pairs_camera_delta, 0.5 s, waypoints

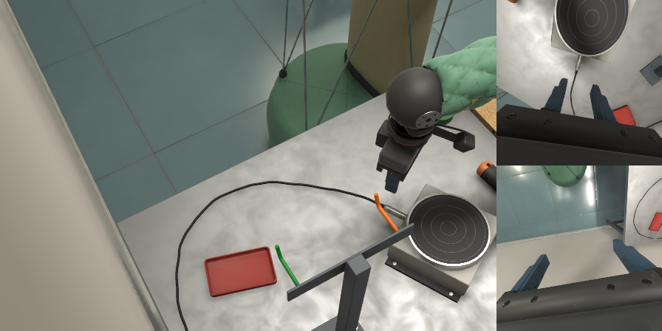R -176 -546 1041, 6 54 84, 52 70 -49, 110. L 256 16 1106, 6 54 84, -53 73 -43, 40. Camera 1113, -6 -54 -84

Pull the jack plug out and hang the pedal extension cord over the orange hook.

R: position x=+0 y=+0 z=+0 rotation rx=-0.1 ry=+0.0 rz=+0.0 | L: position x=+11 y=+48 z=+67 rotation rx=+0.2 ry=+1.4 rz=+2.1
